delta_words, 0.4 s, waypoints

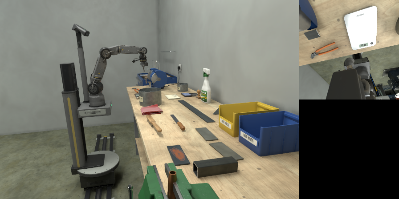R -65 199 1912, 0 100 0, 15 0 -99, 40. Base. Camera 425, -1 24 97, 100 4 0

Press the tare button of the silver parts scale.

R left 7 down 7 near 18 cw 4
